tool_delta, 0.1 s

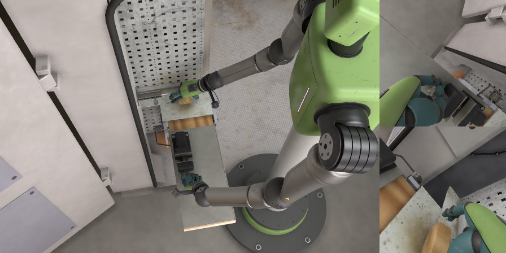R -44 1610 951, -21 95 23, -97 -16 -20, 96, tips 15 -12 123, 23 106 124, 6 106 125, -10 40 66, -21 39 60. L -24 1570 599, -11 21 97, 22 -95 23, 0, tips 33 -78 95, 31 -106 123, 5 -40 64, -10 -37 59, -22 -38 55. Camera 2095, -1 89 45, 100 1 0

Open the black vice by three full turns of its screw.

R500499501500500500500t500500500i499500500m499500500r500500500l500500500 L499495481501500500500t500499500i500493497m500500500r500500500l500500500
